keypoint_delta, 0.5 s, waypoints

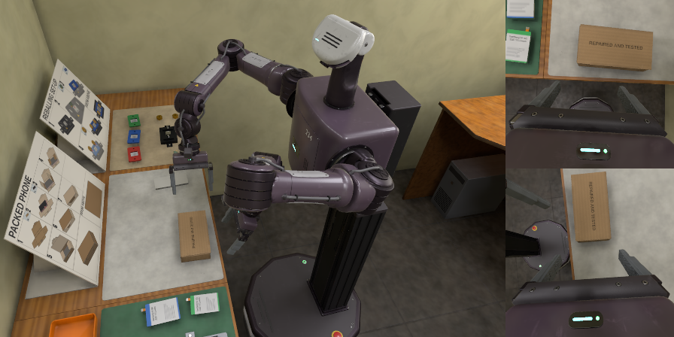R -158 913 889, 7 90 -44, -98 -1 -19, 110. L -31 939 723, -46 88 -9, -19 0 98, 110. Base. Camera 1006, 3 67 74, 100 -5 0

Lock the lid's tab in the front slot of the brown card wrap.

R500493503501501505500504506 L500500500
